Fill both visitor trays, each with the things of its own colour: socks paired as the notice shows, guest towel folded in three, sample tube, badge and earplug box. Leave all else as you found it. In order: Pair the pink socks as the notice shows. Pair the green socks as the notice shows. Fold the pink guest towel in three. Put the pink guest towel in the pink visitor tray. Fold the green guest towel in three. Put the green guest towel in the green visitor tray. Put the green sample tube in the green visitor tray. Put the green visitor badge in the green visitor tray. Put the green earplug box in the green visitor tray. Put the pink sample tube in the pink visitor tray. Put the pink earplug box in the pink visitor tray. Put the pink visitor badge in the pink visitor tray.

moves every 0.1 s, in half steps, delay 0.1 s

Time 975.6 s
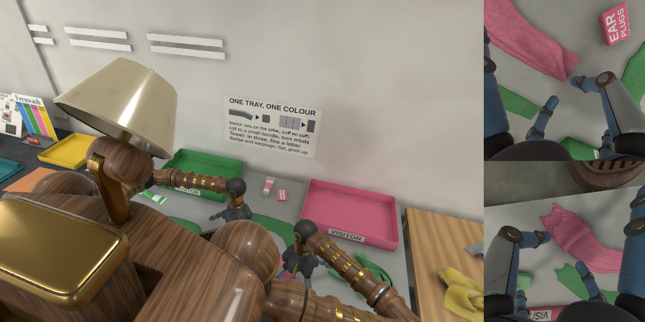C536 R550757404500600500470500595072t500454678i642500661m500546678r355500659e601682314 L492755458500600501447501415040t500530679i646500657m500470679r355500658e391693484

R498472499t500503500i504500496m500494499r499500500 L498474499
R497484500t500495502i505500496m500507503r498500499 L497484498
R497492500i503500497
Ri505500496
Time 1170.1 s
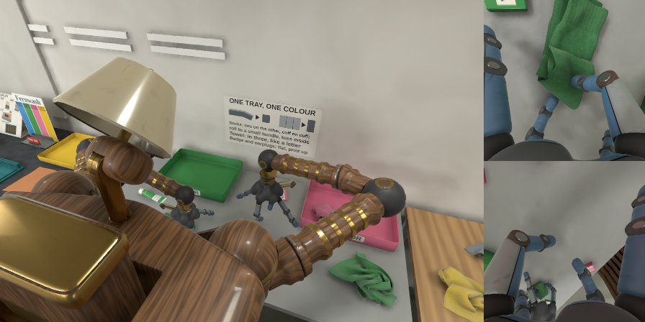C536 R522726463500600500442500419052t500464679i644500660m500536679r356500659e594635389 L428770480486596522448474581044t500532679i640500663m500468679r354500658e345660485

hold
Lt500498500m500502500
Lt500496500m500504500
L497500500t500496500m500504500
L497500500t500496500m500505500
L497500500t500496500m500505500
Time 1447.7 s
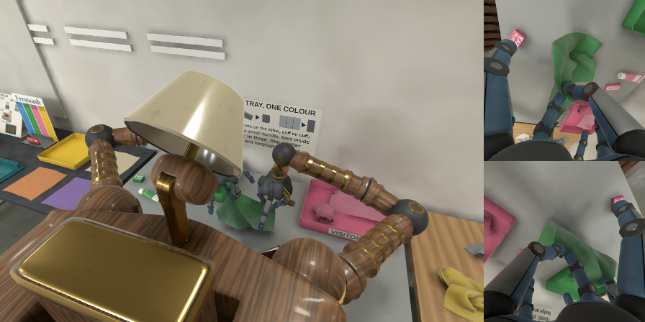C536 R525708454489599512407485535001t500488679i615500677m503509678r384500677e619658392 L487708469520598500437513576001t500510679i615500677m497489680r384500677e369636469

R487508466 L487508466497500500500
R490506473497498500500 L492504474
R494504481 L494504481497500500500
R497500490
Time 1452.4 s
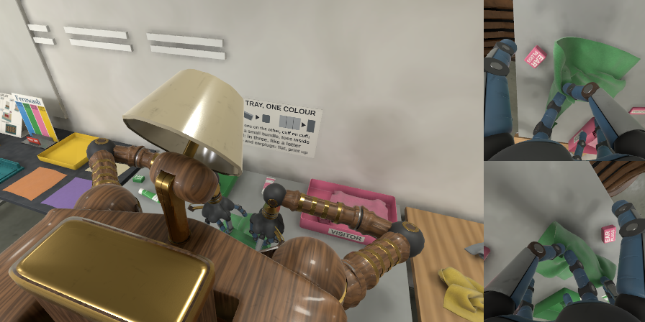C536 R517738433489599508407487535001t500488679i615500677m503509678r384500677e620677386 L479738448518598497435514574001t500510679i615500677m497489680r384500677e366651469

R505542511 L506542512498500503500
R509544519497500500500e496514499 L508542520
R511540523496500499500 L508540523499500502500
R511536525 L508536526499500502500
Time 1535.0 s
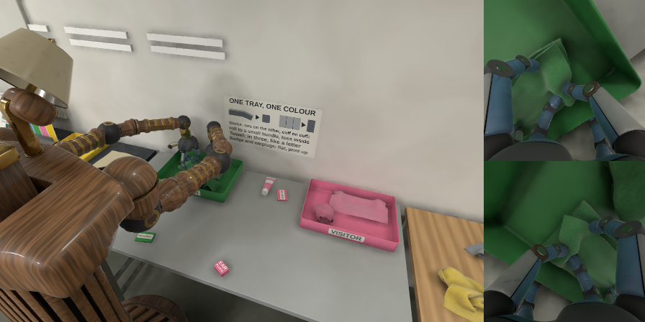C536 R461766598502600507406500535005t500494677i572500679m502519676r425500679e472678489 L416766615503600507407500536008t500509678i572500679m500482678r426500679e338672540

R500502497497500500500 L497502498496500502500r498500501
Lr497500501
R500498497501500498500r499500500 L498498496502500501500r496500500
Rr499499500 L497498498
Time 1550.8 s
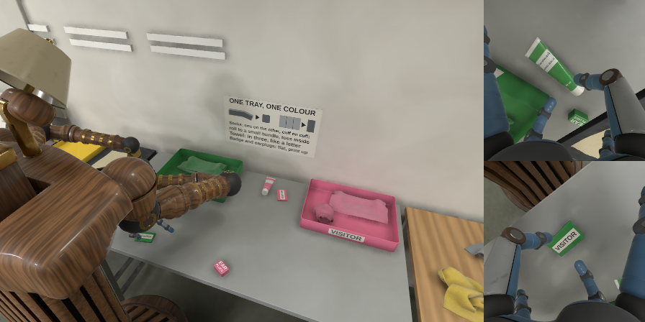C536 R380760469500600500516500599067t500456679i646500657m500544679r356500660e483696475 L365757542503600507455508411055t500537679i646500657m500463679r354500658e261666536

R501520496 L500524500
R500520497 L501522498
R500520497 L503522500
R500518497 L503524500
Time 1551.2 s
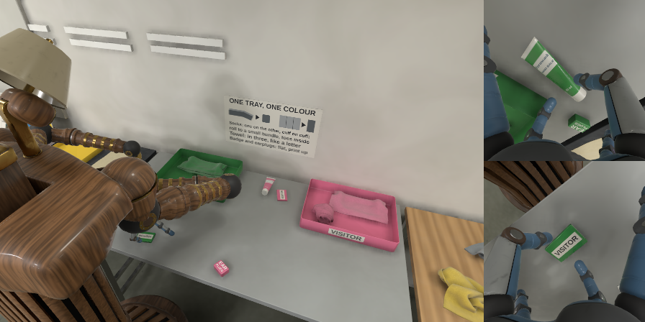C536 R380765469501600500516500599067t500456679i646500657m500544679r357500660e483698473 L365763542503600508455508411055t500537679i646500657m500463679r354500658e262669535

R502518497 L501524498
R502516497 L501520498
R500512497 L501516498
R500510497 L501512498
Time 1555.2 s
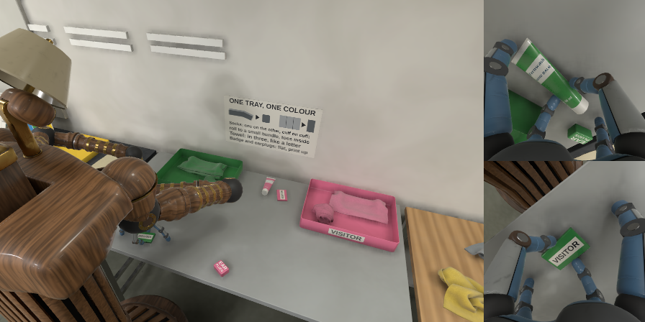C536 R380771469499600500516500599050t500466679i615500677m500535678r384500676e484701471 L365771542502600507456507411033t500526679i615500677m500474678r383500677e263674535

Rr496500498
Rr495500498
Rr495500497
hold
hold
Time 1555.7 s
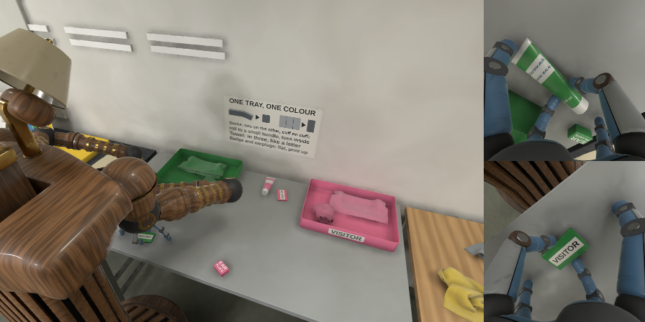C536 R380771469499600500516500599050t500466679i615500677m500535678r378500674e484701471 L365771542502600507456507411033t500526679i615500677m500474678r383500677e263674535

Rr496500497
Rr495500497
hold
hold
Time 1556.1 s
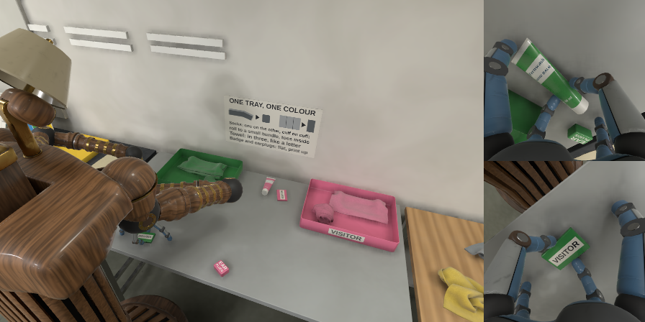C536 R380771469499600500516500599050t500466679i615500677m500535678r374500671e484701471 L365771542502600507456507411033t500526679i615500677m500474678r383500677e263674535

R501496498 L500490497
R501490498e499490504 L501482496
R500480497501500498500e500486510 L501474496
R501474496e499486509 L501466496500502500500
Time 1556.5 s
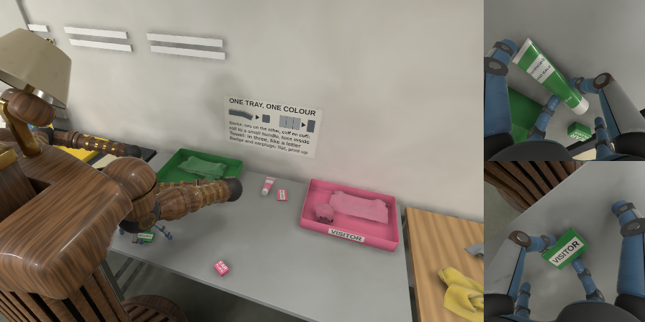C536 R380770469500600500515500599050t500466679i615500677m500535679r373500670e484700471 L365768542503600507456508411033t500526679i615500677m500474678r383500677e263673535

R500468497500498500500 L501456496
R501462498500496500500 L504450498
R506456502501492498500 L508446503
R513454507501488498500 L511444508500498500500e509468509
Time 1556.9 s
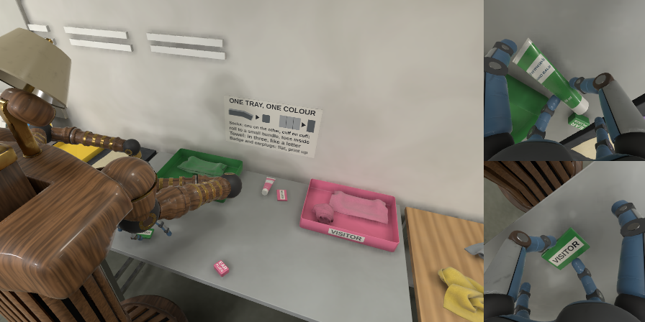C536 R381762469500600500513500599050t500466679i615500677m500535679r373500670e484697473 L366759542503600507455508411033t500526679i615500677m500474678r383500677e262668536

R514460508500486500500 L515452511
R516468509500486500500 L517464515500498500500
R518478513500482500500 L517478517
R517486515500476500500 L519490521500498500500
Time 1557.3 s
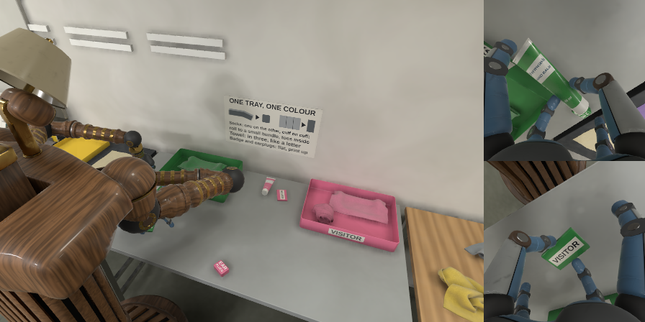C536 R384754471500600501502499600050t500466679i615500677m500535679r373500670e486691475 L369749545503600507456508410033t500526679i615500677m500474678r383500677e264662537

R518492516500474500500 L524496525500496500500
R520492517500474500500e524466495 L527496527
R522492521500474500500 L531496532502498501500
R522492521500474500500 L533496536e541494515
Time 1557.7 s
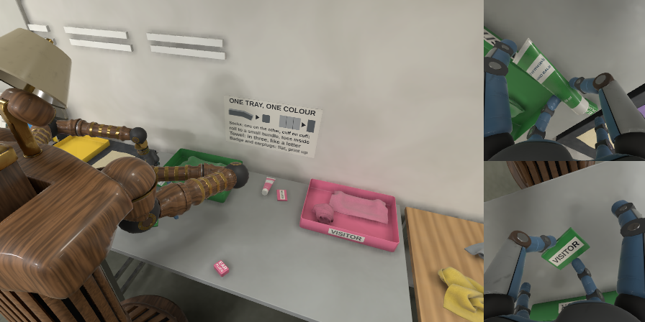C536 R388752476500600501482499598050t500466679i615500677m500535679r373500670e491684474 L374749552502600507458507409033t500526679i615500677m500474678r383500677e269662539

R524494522500474500500 L533496539501498498500
R522494524500474500500 L533494539501498498500
R522494524500476500500 L535496540501498498500
R521494525500476500500 L536496543
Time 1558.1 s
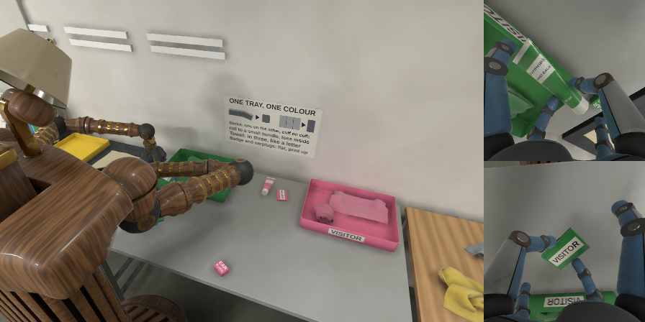C536 R393751481500600500462500593050t500466679i615500677m500535679r373500670e496678472 L382748561502600507460507409033t500526679i615500677m500474678r383500677e277662542

R520496527501474498500 L537498541502498501500e546498511
R520496527501474498500 L535498540502496501500e549498511
R518496526500474500500 L533496539e541502508
R517496527500474500500 L530496537501498498500e540502506
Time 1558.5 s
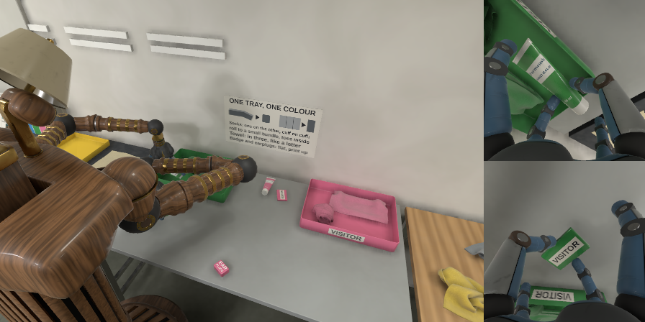C536 R398751487500600500444500583050t500466679i615500677m500535679r373500670e499673470 L390749571501600507461507408032t500526679i615500677m500474678r383500677e286662544

R514498528500474500500 L529496535t500491496m501510496r501500500
R513498527502474501500 L524498535503498500500
R512498528502474501500 L525506533503498500500
R509498529501474498500 L525516533501498498500
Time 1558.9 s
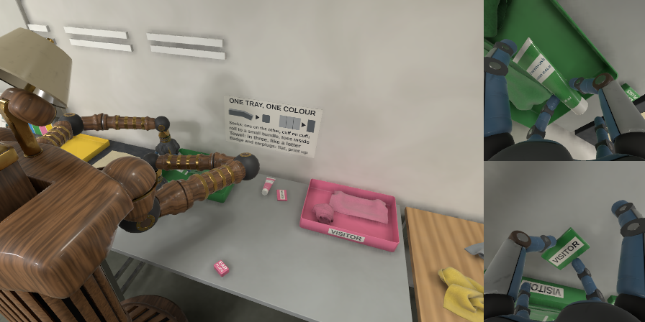C536 R401750494500600500428500570050t500466679i615500677m500535679r373500670e501669469 L396749579502600507463507408033t500526678i615500677m500474679r384500677e295662545

R505500531501474498500 L523526529501498498500m499512494
R503498530500474500500e497482508 L517532525503498500500e534516500
R504498525500476500500 L509534514503498500500e527516500
R502498521502476501500 L504534505e518522498
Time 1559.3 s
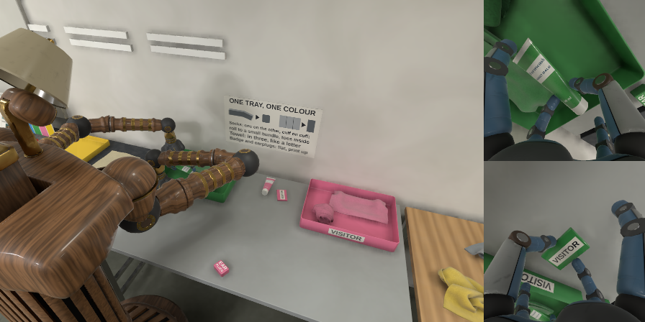C536 R402750501500600500415500553050t500466679i615500677m500535679r373500670e500665470 L401755586502600507464507407032t500526678i615500677m500474679r384500677e302666545

R500498517502478501500 L500534497e510524497
R501498513501480498500 L498532496e505522496
R499498509501486498500 L498524499
R498498506500490500500 L498516499
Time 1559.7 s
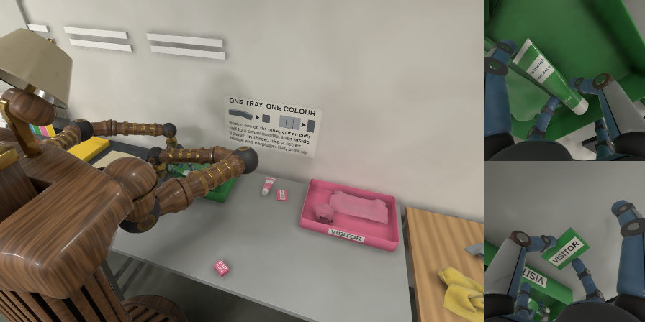C536 R403750505500600501408500539050t500466679i615500677m500535679r373500670e500663472 L401763586502600508464508407032t500526678i615500677m500474679r384500677e304670545

L500508497
hold
hold
hold
hold
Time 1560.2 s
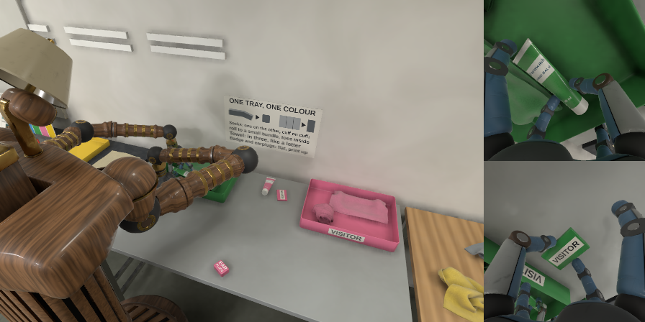C536 R403750505500600500407500536050t500466679i615500677m500535679r373500670e499663472 L401765586502600508464508407032t500526678i615500677m500474679r384500677e304672545

hold
L498498499
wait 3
Rr496500497
hold
Rr495500497
Rr495500497
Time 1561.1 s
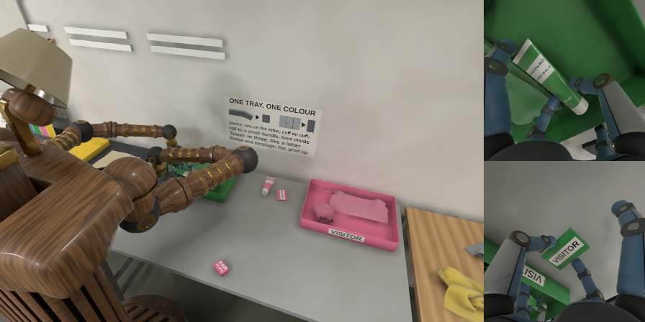C536 R403750505500600500407500536050t500466679i615500677m500535679r370500668e499663472 L401765586502600508464508407032t500526678i615500677m500474679r384500677e304672545

Rr495500497
hold
Rr497500498
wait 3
L498500499
L497502498
R498500499 L498504496
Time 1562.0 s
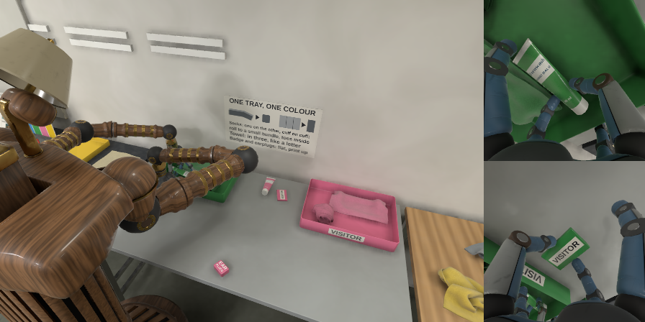C536 R403750505500600500407500536050t500466679i615500677m500535679r363500664e499663472 L401765586502600508464508407032t500526678i615500677m500474679r384500677e304672545

L500506497
L500506497
R500498497 L498506499
L498506499
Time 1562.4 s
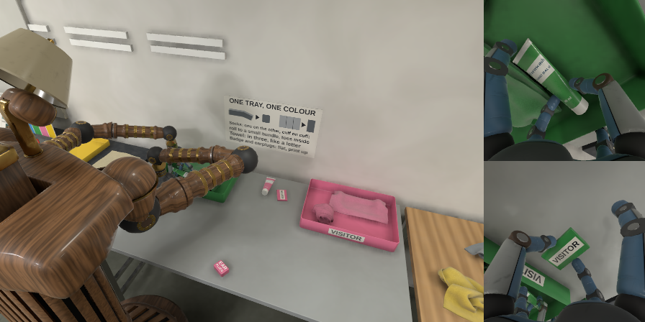C536 R402750506500600500407500536050t500466679i615500677m500535679r363500664e499663472 L401767586502600508464508407032t500526678i615500677m500474679r384500677e304673544

L498508499
L500508497
L500506497500498500500
hold
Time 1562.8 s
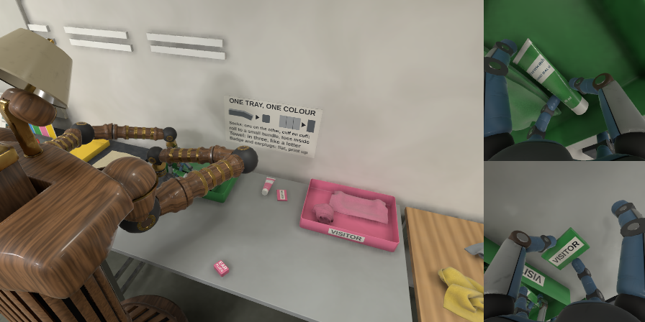C536 R402750505500600500407500536050t500466679i615500677m500535679r363500664e499663472 L401769586502600508464508407032t500526678i615500677m499474679r384500677e304674544

L498500499
hold
hold
hold
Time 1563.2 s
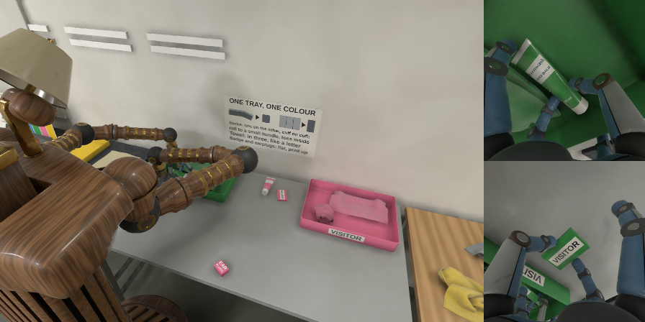C536 R402750505500600500407500536050t500466679i615500677m500535679r363500664e499663472 L400770586502600508465508407033t500526678i615500677m500473679r384500677e304675544

Lt500496498m501506497
Lt500501500m500501500
Lm500499500
Lt500501500m500498500
L500498497t500502500m500498500
Lt500503500i502500499m500497500r498500499
Lt500506500i514500493m500495500r485500492
Li517500491r483500491
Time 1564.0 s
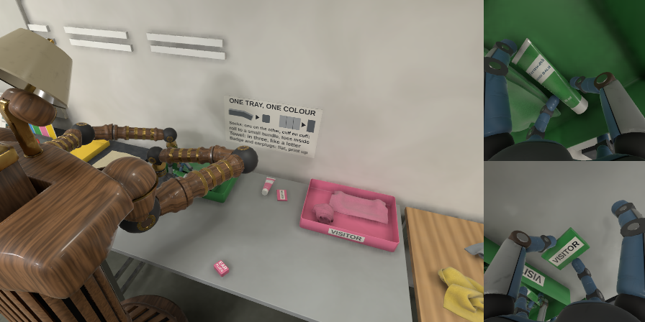C536 R402750505500600500407500536050t500466679i615500677m500535679r363500664e499663472 L400770586502600508465508407039t500529679i615500677m500471679r384500677e304675544

Lt500503500i521500488r483500490
Li514500491r484500489
Li512500492r487500490
Li509500493r490500492
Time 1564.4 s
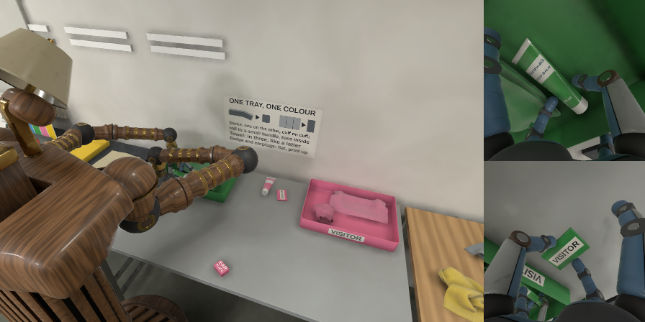C536 R402750505500600500407500536050t500466679i615500677m500535679r363500664e499663472 L400770586502600508465508407047t500534679i636500665m500467679r365500666e304675544

hold
Li503500497
Li503500497r498500499
hold
hold
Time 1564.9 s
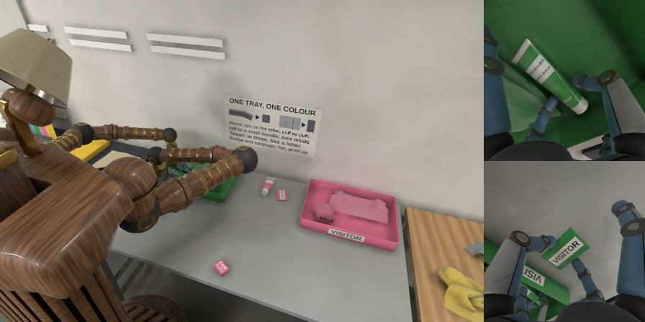C536 R402750505500600500407500536050t500466679i615500677m500535679r363500664e499663472 L400770586502600508465508407048t500534679i643500660m500467679r355500658e304675544

Li504500496
hold
hold
Rr498500498 Li504500496
hold
hold
Rr498500498
Rr498500498
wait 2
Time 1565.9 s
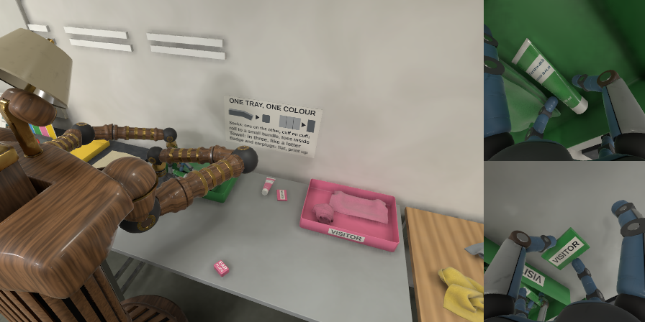C536 R402750505500600500407500536050t500466679i615500677m500535679r361500661e499663472 L400770586502600508465508407048t500534679i643500660m500467679r355500659e304675544

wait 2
L500490497t500505500m500494500
R500498500 L500480497t500511500m500489500
R500496500500498500500 L501470498t500511500m500488500e503486502
R502496501 L501462498e506478505
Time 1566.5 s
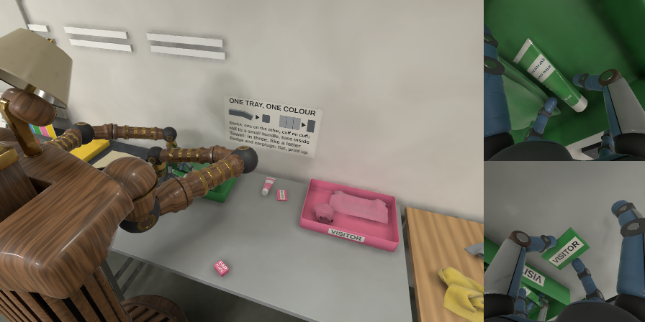C536 R403750506500600500407500536050t500466679i615500677m500535679r360500661e499663472 L400768586502600508465508407056t500538679i643500660m500462679r355500659e304674544

R502496504 L500454497497502500500t500503500e502474504
R501496506 L498450496
R500496507 L494450498499506502500
R501496508 L488450499499512502500
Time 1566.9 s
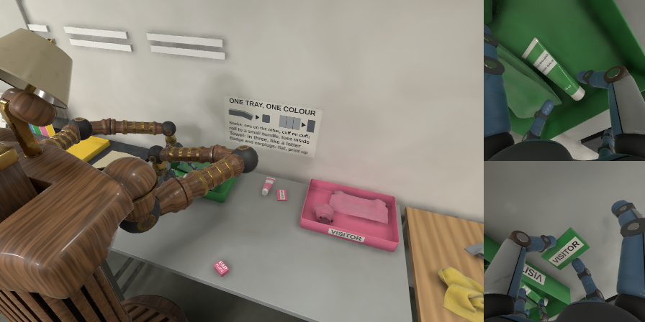C536 R403750507500600500406500535050t500466679i615500677m500535679r360500661e499662472 L400759586502600507464507407072t500545679i643500660m500454679r355500659e303668545

R503496510503500500500 L476452502497516500500
R502496511 L465456504497518500500
R499496514 L460470504498520503500e474482498
R500496517501500498500 L462486502498522503500e477486498
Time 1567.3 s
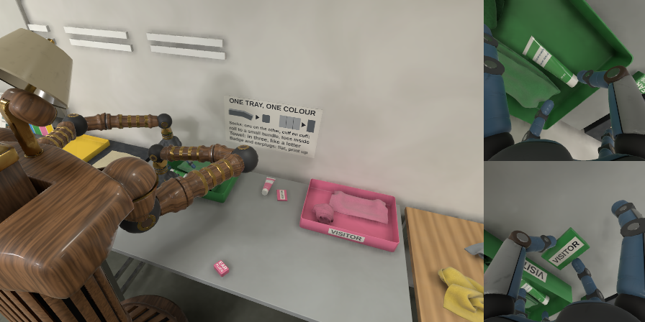C536 R403749509500600501406500535050t500466679i615500677m500535679r360500661e499662472 L396748587502600505454506412072t500546679i643500660m500454679r355500659e297663545

R502498518 L460494501496524502500
R502498521 L457498501497526500500
R501496523 L454498502499528502500
R501498523503500500500 L451498499499528502500
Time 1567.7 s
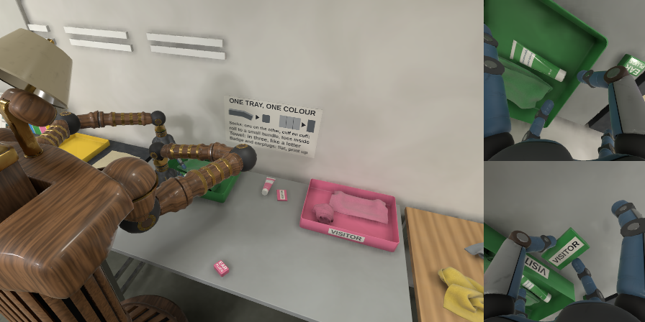C536 R404749514501600501406500535050t500466679i615500677m500535679r360500661e498661474 L387747587502600503438504422072t500546679i643500660m500454679r355500659e290661545

R501498526 L450496498499526502500e467496494
R500498527 L451496496499526502500e466492493
R501498530 L452498498499526502500
R502498531 L452500495496528502500
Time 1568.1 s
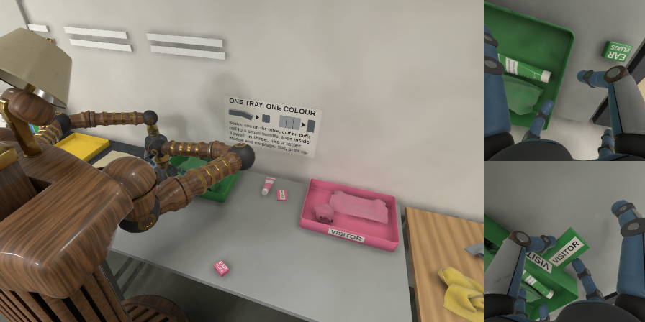C536 R404748520501600502406500535050t500466679i615500677m500535679r360500661e496661475 L376746588501600503422503437072t500546679i643500660m500454679r355500659e280660543

R504498532e491496509 L452498495496528502500
R504498532503500500500e486492512 L455496494499526502500
R501498533 L459496492499526502500
R501498536 L461498492499526502500
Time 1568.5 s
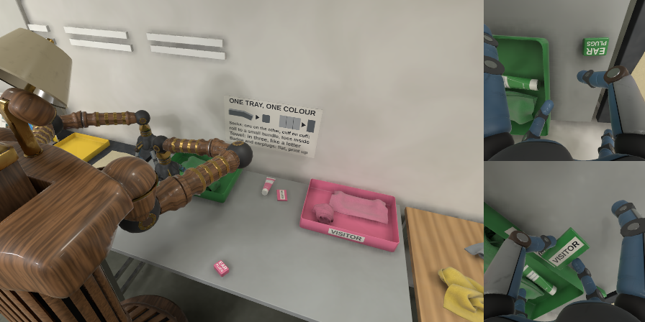C536 R405748528501600503406500535050t500466679i615500677m500535679r360500661e494660477 L365746587501600501411501455072t500546679i643500660m500454679r355500659e271659541

R503498537 L465498490499526502500
R504498540 L468498487499526502500e479492492
R504498545 L470500483499526502500
R504498552 L470500481500526500500
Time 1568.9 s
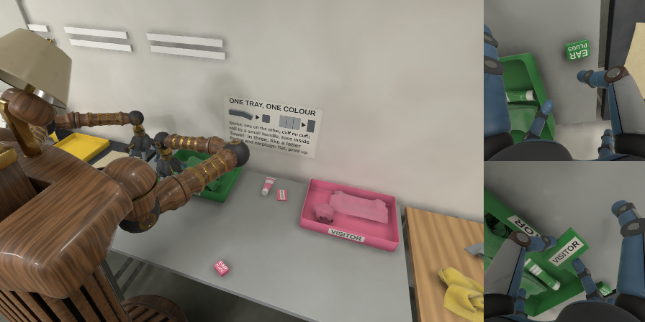C536 R405748537501600503406500535050t500466679i615500677m500535679r360500661e491661480 L357746585500600500403500474072t500546679i643500660m500454679r355500659e265658538

R505500558e473502520 L468502479500524500500
R505502561e469502522 L469504478499524502500
R508502560e470504521 L472504477499524502500
R507502555e472506519 L476506478500524500500
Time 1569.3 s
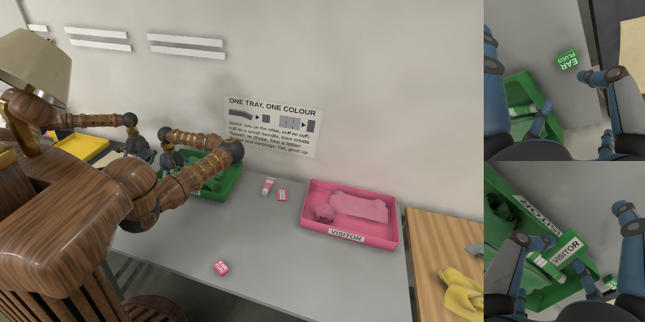C536 R406749550501600503406500535050t500466679i615500677m500535679r360500661e486661484 L349747581500600500400500494072t500546679i643500660m500454679r355500659e258658535

R506502546e472504519 L481508479500524500500
R503502537 L484508481500524500500
R502506524 L489510485500520500500
R500514510 L493514490500516500500
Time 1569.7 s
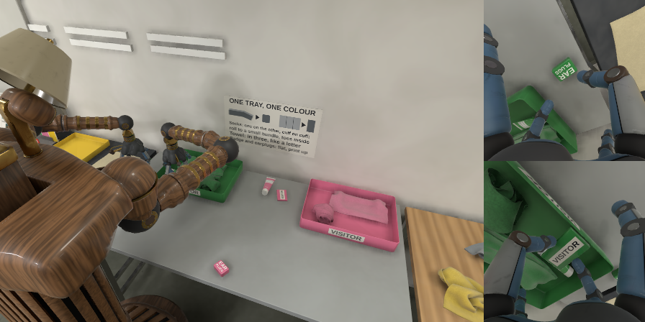C536 R407750561501600503406500535050t500466679i615500677m500535679r360500661e480661488 L345749577500600500401500513072t500546679i643500660m500454679r355500659e252658532

R499528504 L497522490500514500500
R500542503 L499530492500510500500
R500548500 L499534494499508502500
R500544500 L499530494499506502500e508514503
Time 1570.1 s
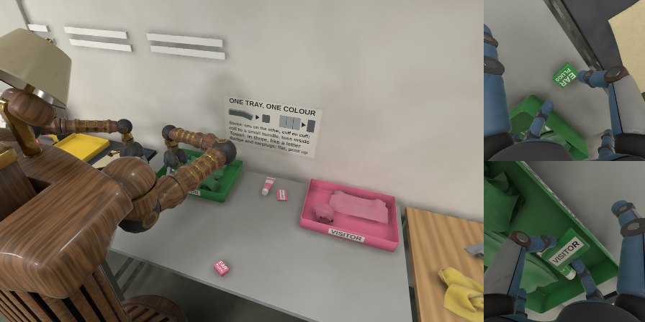C536 R407756564501600503406500535050t500466679i615500677m500535679r360500661e478666488 L343755576500600500403500524072t500546679i643500660m500454679r355500659e251661531

R501534498 L501522496500504500500e508510503
R500524497 L500514497501504498500
R500512497 L500506497
hold
